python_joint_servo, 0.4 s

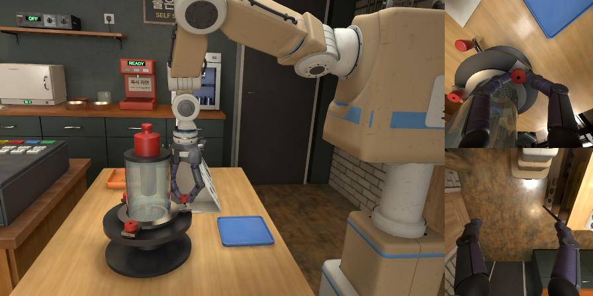R joints 142 4 -117 78 -84 54 63, 384 -139 474, 0 0 -100, 0 100 0, 126, tips 0 -74 146, 0 74 147. L joints 54 122 -99 121 -46 -3 140, 58 571 146, 0 0 -100, -60 -80 0, 20, tips 0 18 146, 0 -19 146. Torso joints 606. Base. Camera -649 558 480, 96 -11 -27, -10 -99 4
right.servo_j([2.475, 0.074, -2.045, 1.354, -1.468, 0.949, 1.104])
right.gripper.move(0.126)
right.move_thumb(0.000, -0.074, 0.146)
right.move_index(0.000, 0.074, 0.147)
left.servo_j([0.941, 2.122, -1.720, 2.111, -0.807, -0.055, 2.439])
left.gripper.move(0.020)
left.move_thumb(0.000, 0.018, 0.146)
left.move_index(0.000, -0.019, 0.146)
torso.move(0.606)
base.move(0.000, 0.000, 0.000)

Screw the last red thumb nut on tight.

left.servo_j([0.943, 2.095, -1.752, 2.095, -0.782, -0.074, 2.435])
left.gripper.move(0.005)
left.move_thumb(0.000, 0.005, 0.141)
left.move_index(0.000, 0.000, 0.139)
